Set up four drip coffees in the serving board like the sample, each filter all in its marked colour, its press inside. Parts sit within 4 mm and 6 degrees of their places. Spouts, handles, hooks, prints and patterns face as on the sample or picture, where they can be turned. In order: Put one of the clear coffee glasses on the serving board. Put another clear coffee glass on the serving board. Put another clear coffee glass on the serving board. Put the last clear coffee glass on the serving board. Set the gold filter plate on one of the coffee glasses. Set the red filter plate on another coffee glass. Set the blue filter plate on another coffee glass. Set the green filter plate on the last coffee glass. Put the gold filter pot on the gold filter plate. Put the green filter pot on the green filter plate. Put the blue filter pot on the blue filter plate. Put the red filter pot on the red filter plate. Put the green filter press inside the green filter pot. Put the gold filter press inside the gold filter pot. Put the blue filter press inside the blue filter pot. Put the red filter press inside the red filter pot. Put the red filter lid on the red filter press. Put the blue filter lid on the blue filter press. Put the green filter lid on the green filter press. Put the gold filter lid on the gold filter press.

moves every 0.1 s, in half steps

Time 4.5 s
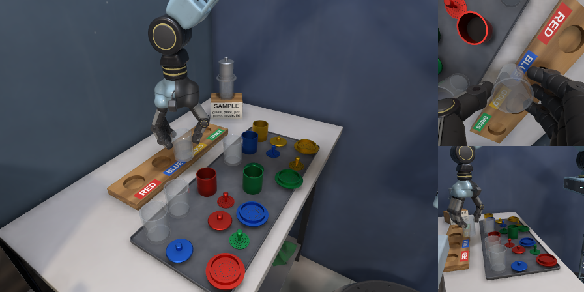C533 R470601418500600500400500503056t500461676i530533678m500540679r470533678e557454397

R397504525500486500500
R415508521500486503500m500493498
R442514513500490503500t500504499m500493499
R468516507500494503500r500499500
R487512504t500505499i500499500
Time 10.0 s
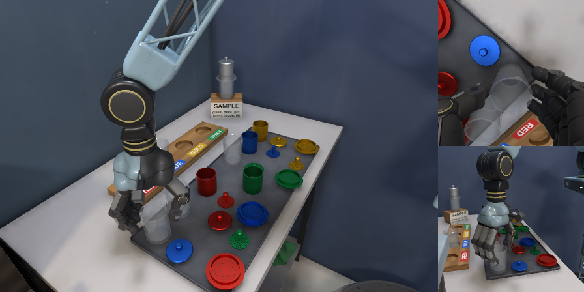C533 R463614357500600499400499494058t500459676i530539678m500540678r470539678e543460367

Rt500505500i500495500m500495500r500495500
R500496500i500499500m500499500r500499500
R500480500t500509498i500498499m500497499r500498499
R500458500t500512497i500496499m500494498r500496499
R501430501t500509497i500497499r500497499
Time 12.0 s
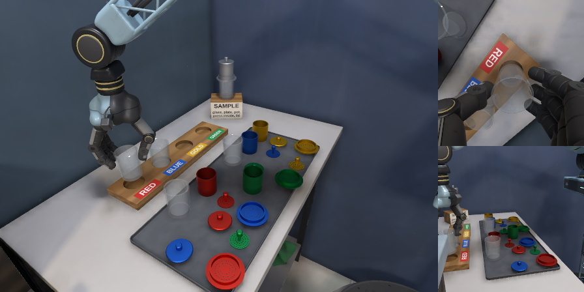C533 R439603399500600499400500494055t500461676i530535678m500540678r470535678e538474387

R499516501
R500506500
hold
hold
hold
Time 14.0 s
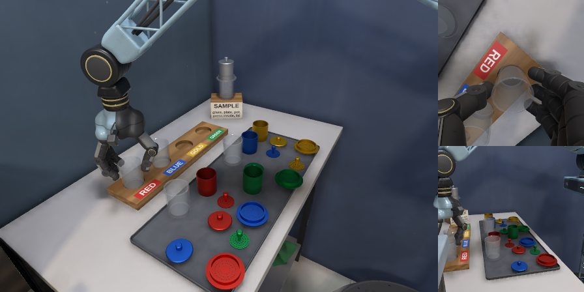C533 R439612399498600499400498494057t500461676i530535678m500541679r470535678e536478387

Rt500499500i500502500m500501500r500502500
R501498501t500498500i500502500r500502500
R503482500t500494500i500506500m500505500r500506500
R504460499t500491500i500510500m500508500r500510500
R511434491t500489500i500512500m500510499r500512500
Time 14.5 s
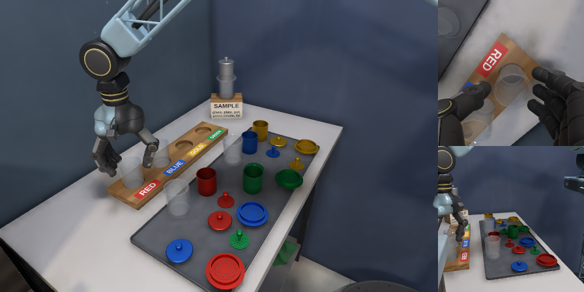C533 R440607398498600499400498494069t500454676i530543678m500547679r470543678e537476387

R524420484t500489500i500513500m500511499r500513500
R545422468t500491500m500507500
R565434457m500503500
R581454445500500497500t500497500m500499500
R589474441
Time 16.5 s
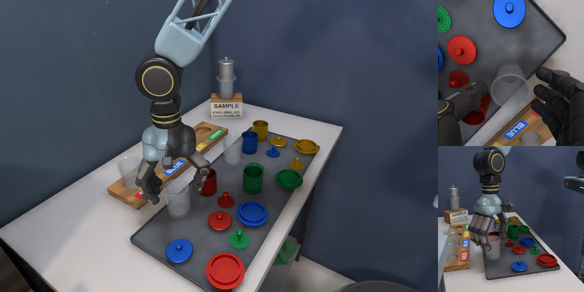C533 R473612376500600499400500494071t500451676i530545678m500546678r470545678e550454378

R503520500t500512500i500488500m500489500r500488500
R503508500t500502500i500499500m500499500r500499500
Rt500506499i500497500m500497500r500497500
R500500500t500511498i500494499m500493499r500494499
Rt500515497i500491499m500491499r500491499
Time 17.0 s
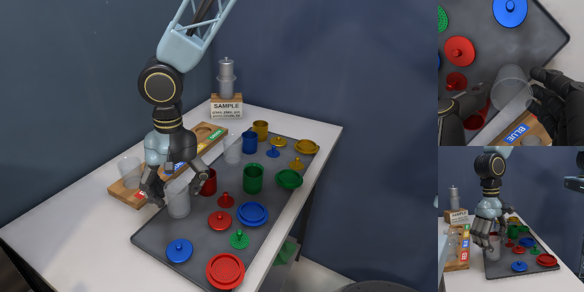C533 R473613376499600499400499494054t500462675i530536677m500539678r470536677e548456378

R500496500
R500478500i500495499m500489498r500495499
R500456503t500507499i500498500m500489499r500498500
R500428514t500504500i500500501m500490499r500500501
R500410528t500503500i500502501m500491499r500501501
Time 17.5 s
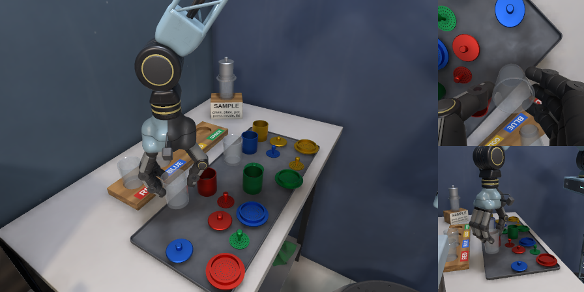C533 R473604377499600499400499494054t500463676i530531677m500541679r470531678e552451378

R498406554t500502500m500492499r500502501
R496414575t500501500i500502500m500493499r500502500
R495432596i500502500m500494499
R494450606t500501500i500502500r500502500
R494466615
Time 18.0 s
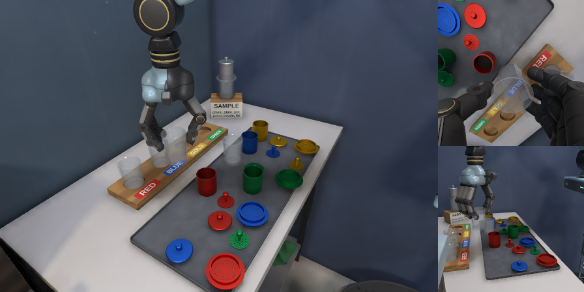C533 R472587395499600499400499494055t500461676i530533678m500540679r470533678e562444386

R494478617
R496488619
R494496617
R494508617
R493518616
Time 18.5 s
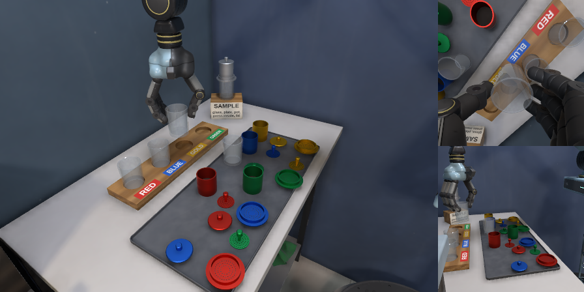C533 R470584424499600499400499494055t500461676i530534678m500539679r470534678e563450399

R495538608
R494556595
R496572567
R499576538503500500500
R500562514
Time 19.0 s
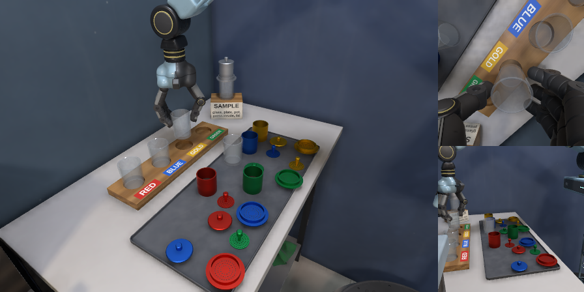C533 R469601445500600499400500494055t500461676i530534678m500539679r470534678e558463411

R500542503
R500520500
hold
hold
hold
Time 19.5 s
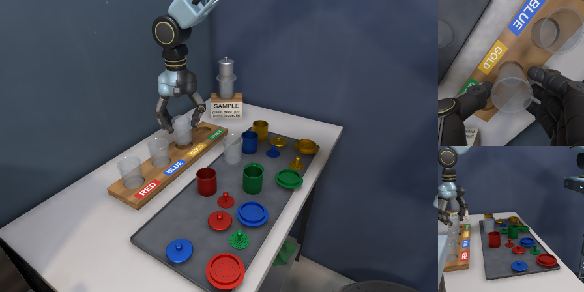C533 R469605445500600500400500494055t500461676i530534678m500539679r470534678e556466412

hold
R501506499499500501500
R501512499
R503522500499500501500
R500526500
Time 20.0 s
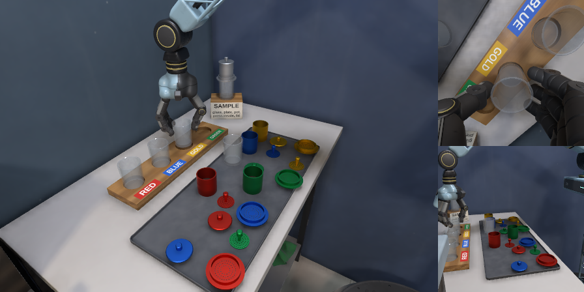C533 R469608445499600499400499494055t500461676i530534678m500539679r470534678e556467413

R501528499
R501522499
R500512500
R500502500
hold
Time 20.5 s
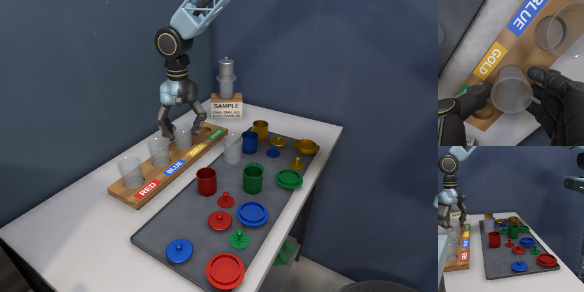C533 R469612445499600499400499494055t500461676i530534678m500539679r470534678e554470414

hold
R500500500t500501500m500497500
R500502500t500501500m500499500
Rt500499500i500501500m500501500
Rr500501500
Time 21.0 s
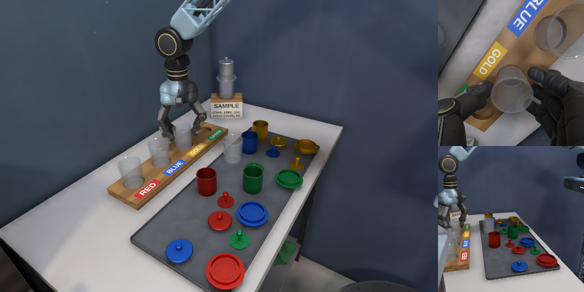C533 R469612445499600499400499494057t500460676i530534678m500541679r470534678e554470414

Rt500498500i500502500m500501500r500502500
R501498501t500498500i500502500m500502500r500503500
R501482501t500495500i500506500m500505500r500506500
R503460500t500492499i500510500m500507499r500510500
R507436496t500490499i500512500m500509499r500512500
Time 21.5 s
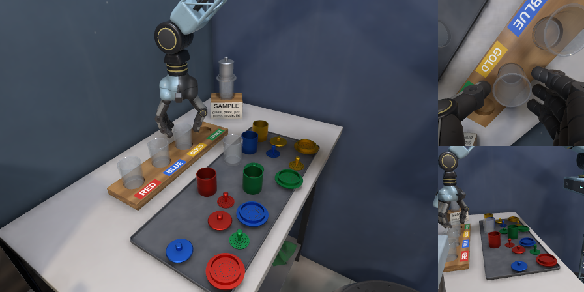C533 R470607445499600499400499494069t500454676i530542678m500546678r470542678e556467413

R521426490t500489499i500513500m500510499r500512500
R548434480t500491500i500510500m500508500r500509500
R576452468m500504500
R596474459m500501500r500503500
R600488458t500499500m500499500
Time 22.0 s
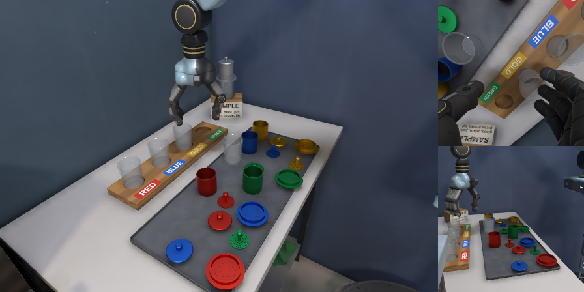C533 R483595439498600499400498494087t500444676i530553678m500555678r470553678e567451408

R601500457500500497500
R599508457
R590520460
R576530468
R551536480
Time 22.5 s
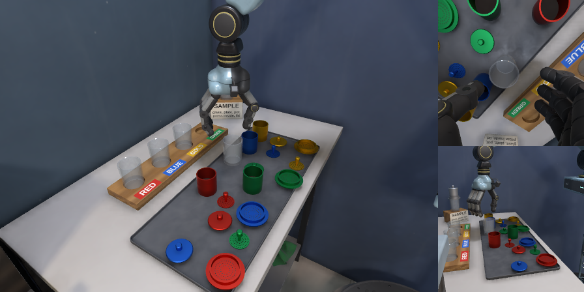C533 R506598429499600500400499494086t500444676i530554678m500554678r470553678e577440403

R527538490
R510526496
hold
hold
hold
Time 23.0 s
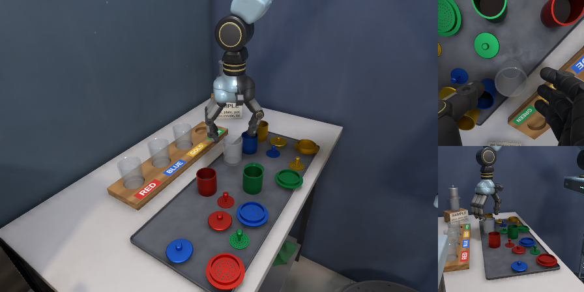C533 R510603428499600499400499494086t500444676i530554678m500554678r470553678e576441404

hold
R499526499t500504500i500496500m500496500r500496500
R499550499t500507500i500493500m500493500r500493500
R500558500t500510500i500490500m500490500r500490500
R500542500t500511500i500489500m500489500r500489500
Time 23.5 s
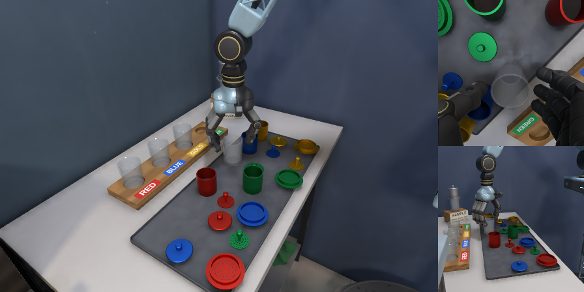C533 R509612428500600499400500494071t500451676i530546678m500546678r470546678e572446406

R501520499t500512500i500488500m500489500r500489500
Rt500502500i500499500m500499500r500499500
Rt500506499i500497500m500497500r500497500
Rt500510498i500496499m500495499r500495499
Rt500515497i500492499m500492499r500492499
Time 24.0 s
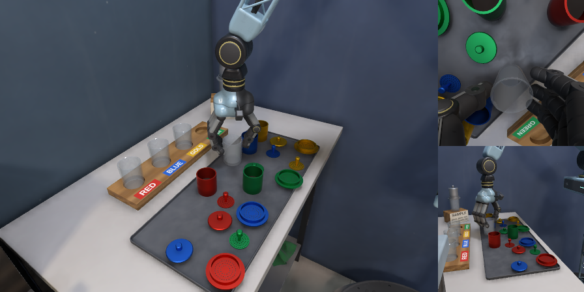C533 R510613428499600499400499494056t500461675i530537677m500540678r470537678e570447406

R500496503t500512498m500492499
R500480503t500511498i500494499m500488498r500494499
R496462507t500509499i500496500
R486444523t500506499i500499500m500488498r500498500
R472440546t500504500i500501501m500490499r500501501
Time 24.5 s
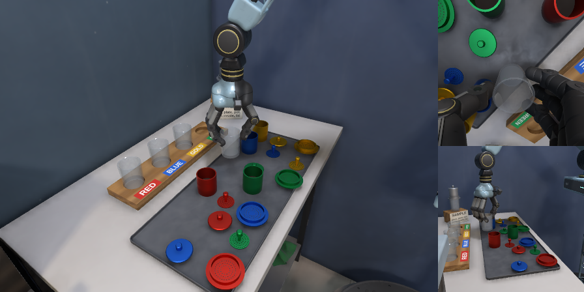C533 R508605431499600500400499494055t500463675i530530677m500542679r470531677e573444406

R458448571t500503500i500503501m500491499r500502501
R449466584t500502500m500492499r500503501
R443482592t500501499i500503500
R443492595i500502500m500493499r500502500
R443498595i500502500m500494499
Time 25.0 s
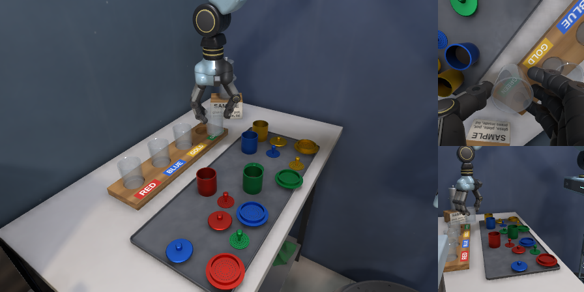C533 R495599452500600499400500494056t500460676i530534678m500540679r470534678e573451414

R446502592t500503500i500501500m500493499
R451510581t500506499i500499500m500492499r500499500
R462520564t500508499i500498500m500491499r500498500
R475524540
R486524520t500507499m500492499
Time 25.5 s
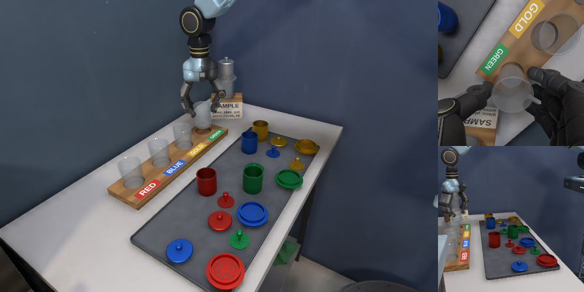C533 R485603468500600499400500494055t500462676i530533678m500540679r470532678e566464423

R496514507t500505499m500492499
Rt500503499i500501500m500493498r500501500
Rt500502500m500493499r500502500
R501498499i500502500m500494499
hold
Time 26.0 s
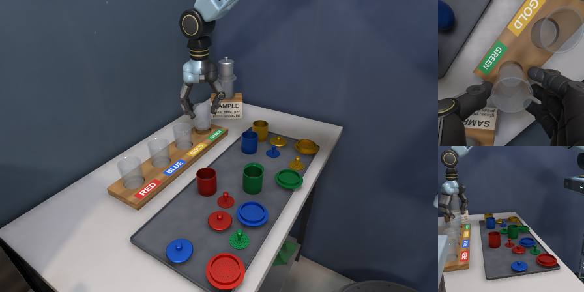C533 R484604469499600499400499494056t500460676i530534678m500540679r470534678e566466424

R501504499t500504499i500501500m500493499
R503508500500500503500t500505499i500499500r500499500
R504518499t500506499
R503524500
R500528500499500501500t500505499
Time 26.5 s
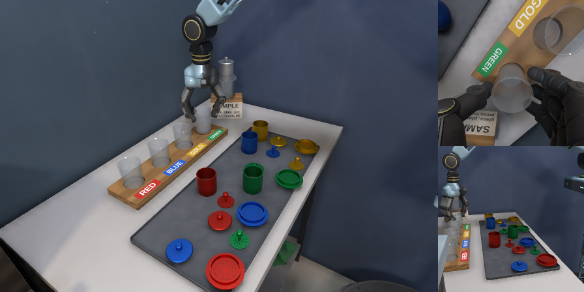C533 R485609468498600499400498494056t500461676i530534678m500540679r470533678e566467425

R499524501
R500516500t500504499
R501506499m500494499r500501500
Rt500503499i500501500
hold
